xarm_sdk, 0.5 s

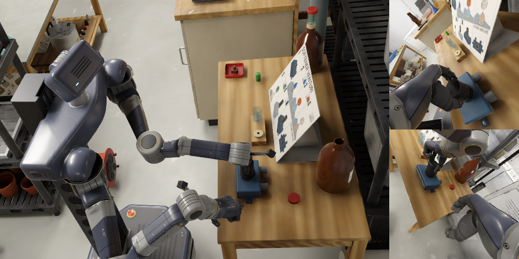R 505 -225 182, 0 -1 -100, 75 66 0, 49, tips 15 14 124, 24 79 125, 6 79 125, -10 40 66, -22 39 60. L 555 45 119, 1 1 -100, 7 -100 -1, 47, tips 15 -15 125, 24 -78 126, 6 -77 125, -10 -40 66, -21 -39 59. Base. Camera 666 -978 1462, -18 65 -74, 98 13 -13
right.set_servo_cartesian([504.7, -224.7, 181.7, -179.9, 0.3, 131.1])
right.set_gripper_position(438)
right.move_thumb(15.5, 14.4, 124.0)
right.move_index(23.7, 79.0, 125.4)
right.move_middle(6.0, 78.7, 124.9)
right.move_ring(-10.2, 40.1, 66.1)
right.move_little(-21.7, 38.6, 59.6)
left.set_servo_cartesian([554.6, 45.0, 119.0, -179.5, -0.3, 4.0])
left.set_gripper_position(420)
left.move_thumb(15.3, -15.1, 124.6)
left.move_index(24.1, -78.0, 125.8)
left.move_middle(6.4, -77.0, 125.3)
left.move_ring(-9.9, -40.4, 66.0)
left.move_little(-21.1, -39.5, 59.0)
base.move(0.0, 0.0, 0.0)

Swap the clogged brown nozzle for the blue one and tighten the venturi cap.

right.set_servo_cartesian([504.3, -224.5, 182.2, -179.9, 0.3, 131.1])
right.set_gripper_position(436)
right.move_thumb(15.5, 14.1, 124.0)
right.move_index(24.3, 78.9, 125.3)
right.move_middle(6.0, 78.0, 124.8)
right.move_ring(-10.3, 40.4, 66.0)
right.move_little(-21.4, 38.6, 59.5)
left.set_servo_cartesian([555.3, 45.4, 120.7, -180.1, -0.3, 6.2])
left.set_gripper_position(247)
left.move_thumb(16.7, -38.9, 119.8)
left.move_index(22.5, -63.4, 123.1)
left.move_middle(5.4, -64.3, 122.5)
left.move_ring(-9.9, -40.4, 63.0)
left.move_little(-21.2, -39.5, 57.0)
